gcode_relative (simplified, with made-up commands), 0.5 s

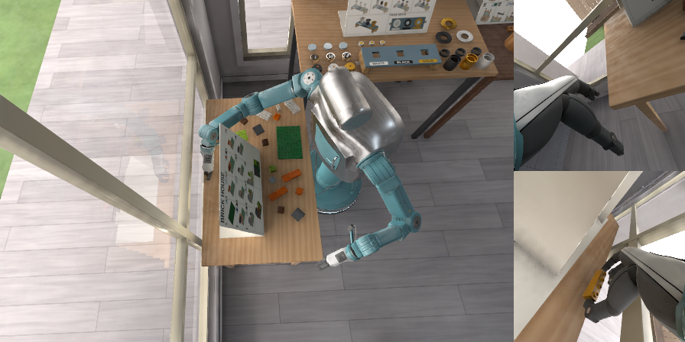R 705 -194 28, 19 -10 -98, 47 88 0, 39, tips 15 9 117, 15 83 117, 6 44 64. L 400 439 32, 0 0 -100, -100 0 0, 96, tips 15 12 123, 21 -106 124, 4 -106 125. Base. Camera 707 396 1332, -15 -34 -93, -89 46 -2

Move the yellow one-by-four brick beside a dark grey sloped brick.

T1 G91 G1 X-23.1 Y-30.6 Z41.5 A0.1 B0.6 C13.7 S24.2
T1 M100 (thumb) 1.2 8.0 -2.2
T1 M100 (index) 1.0 -7.0 -2.0
T1 M100 (middle) 0.0 1.0 -0.5
